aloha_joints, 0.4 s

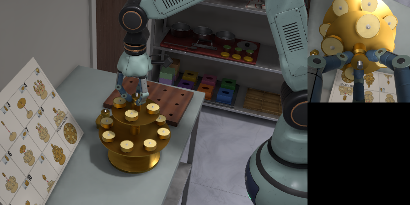R joints 9 11 104 1 59 -73, 429 -64 219, -3 1 -100, 45 89 -1, 19, tips 0 -18 145, 19 10 145, -11 6 145. Torso joints 279. Base. Camera 394 942 901, -2 -82 -57, -100 -2 6
[0.149, 0.193, 1.823, 0.024, 1.023, -1.267, 0.13, 0.000, -0.018, 0.145, 0.019, 0.010, 0.145, -0.011, 0.006, 0.145, 0.279, 0.000, 0.000, 0.000]

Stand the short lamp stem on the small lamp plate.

[0.151, 0.169, 1.784, 0.023, 1.086, -1.276, 0.37, 0.000, -0.033, 0.146, 0.033, 0.019, 0.146, -0.028, 0.016, 0.146, 0.279, 0.000, 0.000, 0.000]
